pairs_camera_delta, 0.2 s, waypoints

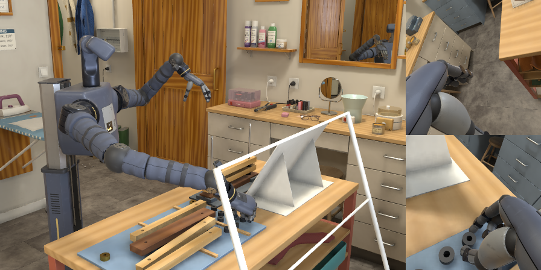R 136 280 1495, -1 76 65, 100 -1 2, 11, tips 15 28 124, 15 66 125, 6 43 74, -10 40 66, -22 39 60. L -33 -179 2223, 0 97 26, -99 -4 14, 96, tips 15 12 123, 21 -106 124, 4 -106 125, -13 -107 122, -28 -104 102. Base. Camera 687, 0 -97 -26

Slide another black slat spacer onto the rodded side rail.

R: position x=+0 y=+0 z=+0 grip=-4 thumb thumb_x=-1 thumb_y=+3 thumb_z=+0 index index_x=+0 index_y=-4 index_z=+0 middle middle_x=-1 middle_y=+0 middle_z=+0 ring ring_x=+0 ring_y=+0 ring_z=+0 little little_x=+1 little_y=+0 little_z=+0 | L: position x=+0 y=+0 z=+0 | base forward=+0 left=+0 turn_left=+0.0
